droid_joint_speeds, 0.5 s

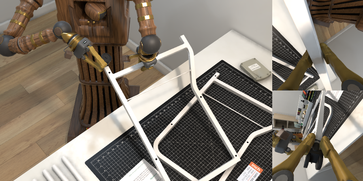R joints 62 23 118 123 43 60 120, 446 86 1016, 47 76 -44, -20 -39 -90, 13. L joints 144 -7 -13 101 17 -69 104, 392 250 976, -40 -11 -91, -76 -52 39, 9. Torso joints 350. Camera 1299 252 1878, -65 -2 -76, -5 100 1

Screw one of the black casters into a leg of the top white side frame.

[-0.28, -0.03, 0.14, 0.05, -0.22, -0.10, 0.35, 0.93, 0.00, 0.00, 0.00, 0.00, 0.00, 0.00, 0.00, 1.00, 0.000]
